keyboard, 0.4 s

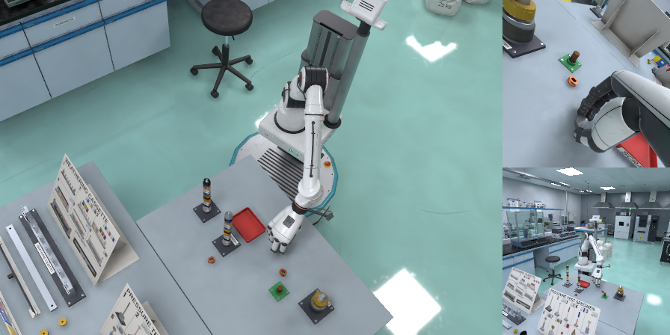R 270 1784 787, 1 100 0, -66 0 -75, 24, tips 22 41 177, 34 87 178, 9 86 178, -14 57 94, -30 56 85. Base. Camera 1805, 6 84 54, 100 -8 0

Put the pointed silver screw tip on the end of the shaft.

> r10 x17 thumb 1 8 -2 index -1 -2 -2 middle -1 -3 -2 ring 1 0 -4 little 0 0 -4
